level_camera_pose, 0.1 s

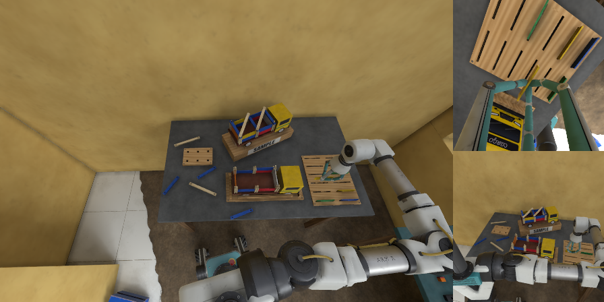R 493 928 368, 0 100 1, 3 1 -100, 0, tips 0 -9 199, 4 3 199, -5 4 199. Base. Camera 1811, -1 87 50, 100 1 0
R623732342500600501503501400000t500500500i500500500m500500500 B500500500

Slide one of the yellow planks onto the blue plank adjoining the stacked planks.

R617717343500600500503500400000t500511496i489492494m512492495
